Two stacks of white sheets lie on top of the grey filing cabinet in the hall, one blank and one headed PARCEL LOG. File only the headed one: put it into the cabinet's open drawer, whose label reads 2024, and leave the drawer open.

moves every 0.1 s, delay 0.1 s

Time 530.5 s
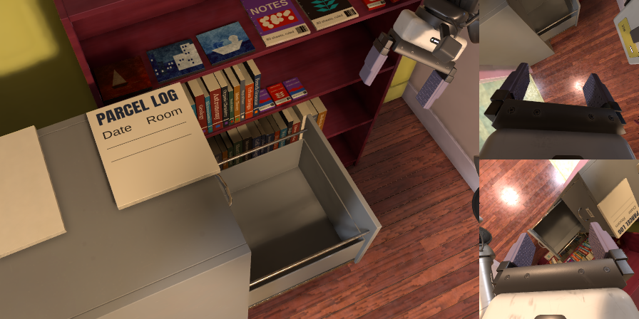C560 R561660374461581456408464516094e624678434 L563664261492581557596522483094e628673207

hold
R500497500 L500497500
R500490500e500490500 L500490500e500491501
R500482500e500482500 L500482500e500482500
R500478500e500478500 L500477500e500477500
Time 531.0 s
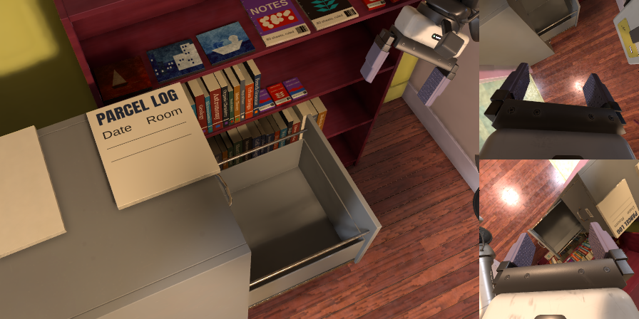C560 R561657374461581456408464516094e624677434 L563661261492581557596522483094e628672208

R500479500e500479500 L500479500e500479500
R500483500e500482502 L500484500e500482498
L500492500e500490497
R500499500
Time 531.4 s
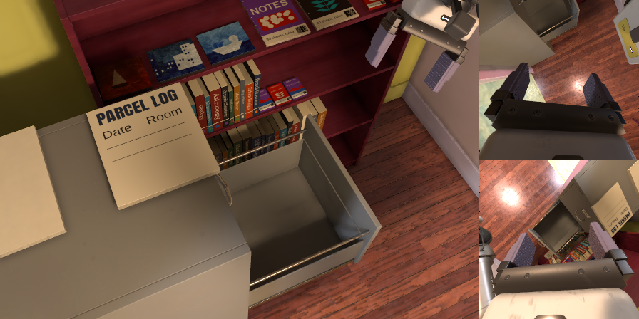C560 R560649374461581456408464516094e624667434 L563652261492581557596522483094e628662207

R500500500
hold
hold
hold
B500501508
